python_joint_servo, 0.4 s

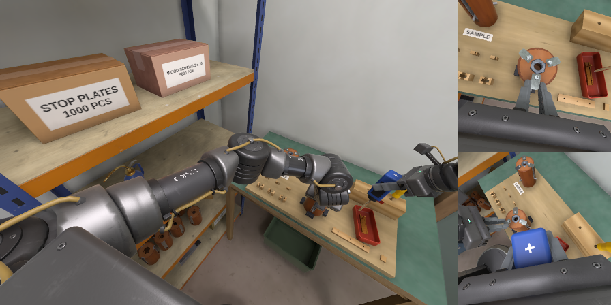R joints 101 47 -112 87 -41 16 82, 656 -284 280, 33 47 -82, 82 -57 0, 42. L joints 79 -16 -100 57 -61 -33 145, 614 -137 149, 52 -12 -85, -22 -97 0, 15. Torso joints 924. Base. Camera 127 34 739, 67 31 -67, 41 -91 0
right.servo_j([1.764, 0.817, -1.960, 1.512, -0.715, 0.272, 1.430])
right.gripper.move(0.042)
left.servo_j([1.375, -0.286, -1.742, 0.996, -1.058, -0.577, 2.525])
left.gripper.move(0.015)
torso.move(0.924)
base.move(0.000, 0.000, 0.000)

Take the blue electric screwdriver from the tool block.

right.servo_j([1.766, 0.818, -1.960, 1.517, -0.717, 0.271, 1.432])
right.gripper.move(0.032)
left.servo_j([1.378, -0.282, -1.740, 1.004, -1.061, -0.580, 2.529])
left.gripper.move(0.000)
